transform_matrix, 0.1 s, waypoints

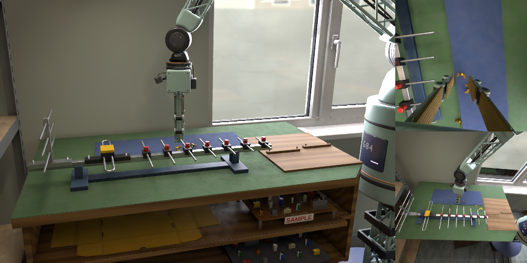R 778 -241 874, 0 0 -100, -24 -97 0, 45. Base. Camera 1041 1078 1293, -23 -93 -29, -97 24 0
matrix: 0.971 -0.240 0.002 0.778 -0.240 -0.971 0.002 -0.241 0.001 -0.002 -1.000 0.874; gripper: 0.045
base: 0.000 0.000 0.000

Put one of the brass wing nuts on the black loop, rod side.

matrix: 0.971 -0.240 0.002 0.774 -0.240 -0.971 0.002 -0.240 0.002 -0.002 -1.000 0.840
